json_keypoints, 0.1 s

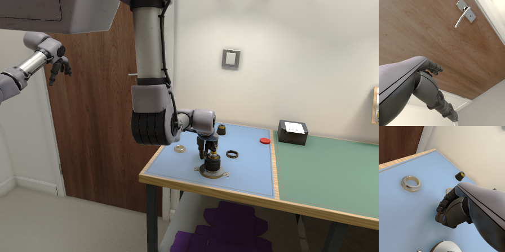R 368 -317 17, 0 0 -100, 100 0 0, 5, tips 15 36 124, 21 55 125, 5 58 126, -11 40 63, -27 38 57. L 419 353 252, 17 30 -94, -98 -2 -18, 96, tips 15 12 123, 26 -105 124, 5 -106 125, -16 -106 122, -40 -102 103. Base. Camera -544 -470 544, 89 21 -40, 25 -97 5
{"right": {"points": [367.6, -317.6, 137.1, 355.3, -317.4, 17.1, 380.5, -317.5, 17.2], "thumb": [15.4, 36.1, 124.4], "index": [21.1, 54.9, 124.8], "middle": [5.0, 57.7, 126.1], "ring": [-11.4, 40.0, 63.2], "little": [-27.1, 37.5, 57.2]}, "left": {"points": [399.0, 317.6, 364.7, 361.9, 352.3, 241.5, 476.0, 354.4, 262.4], "thumb": [15.0, 12.0, 123.1], "index": [25.9, -105.4, 124.4], "middle": [5.0, -106.2, 125.3], "ring": [-16.1, -106.3, 121.7], "little": [-39.7, -102.0, 103.2]}, "base": [0.0, 0.0, 0.000]}

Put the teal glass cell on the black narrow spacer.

{"right": {"points": [367.6, -317.5, 155.1, 357.9, -317.5, 35.1, 377.9, -317.5, 35.2], "thumb": [15.8, 42.8, 122.4], "index": [21.1, 53.4, 124.1], "middle": [5.0, 52.8, 124.2], "ring": [-11.3, 40.0, 61.2], "little": [-27.0, 37.5, 56.0]}, "left": {"points": [398.9, 317.5, 364.8, 361.9, 352.2, 241.5, 476.0, 354.4, 262.5]}, "base": [-0.1, 0.0, 0.000]}
